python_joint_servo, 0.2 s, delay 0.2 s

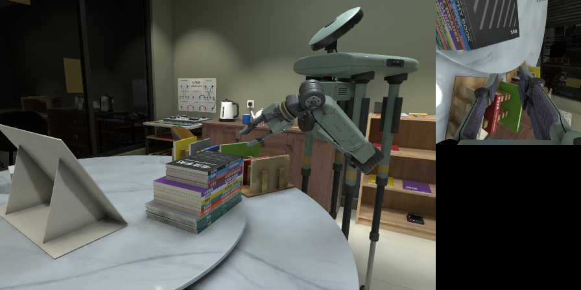R joints -80 72 51 96 64 92 -43, 696 179 213, 38 -72 -58, 19 -56 81, 33. Torso joints 598. Base. Camera 1203 956 379, -44 -88 -21, -90 45 1
arm.servo_j([-1.397, 1.264, 0.896, 1.677, 1.113, 1.605, -0.750])
arm.gripper.move(0.033)
torso.move(0.598)
base.move(0.000, 0.000, 0.000)

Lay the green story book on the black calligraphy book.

arm.servo_j([-1.367, 1.385, 0.959, 1.952, 1.170, 1.651, -0.940])
